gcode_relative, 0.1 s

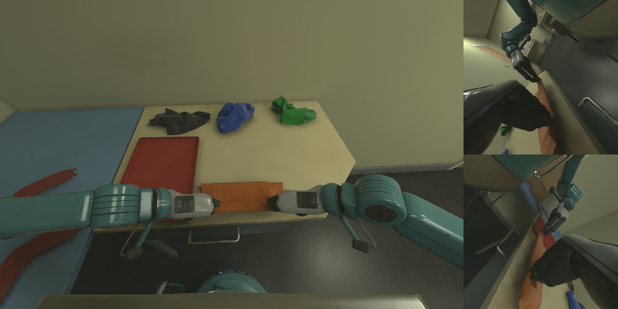R 334 -124 873, 32 19 -93, 3 98 21, 0, tips 15 40 125, 22 50 125, 6 48 126. L 326 63 874, 33 -18 -93, -6 98 -21, 0, tips 14 -41 125, 22 -50 125, 6 -50 126. Base. Head 0 52. Camera 155 0 1327, 62 0 -78, 0 -100 0

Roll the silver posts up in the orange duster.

T1 G91 G1 X-3.0 Y-0.1 Z-5.9 A0.1 B-0.8 C-0.3 S0.0
T2 G91 G1 X-2.9 Y0.0 Z-6.0 A0.0 B-0.8 C0.2 S0.0
